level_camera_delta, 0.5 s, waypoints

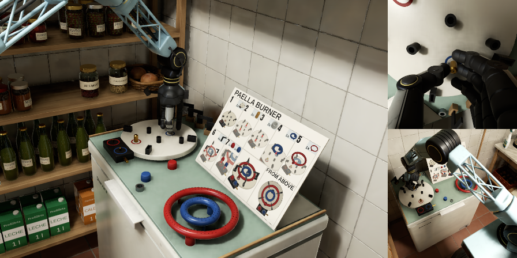R -55 696 1354, 0 100 0, 7 0 100, 10, tips 0 -16 175, 30 7 175, 0 18 178, -30 9 176. Base. Camera 1623, 2 46 89, 100 -5 0

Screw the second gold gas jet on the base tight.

R499500501501615500490t500513495i500500500m500487496r500500500 B500500500
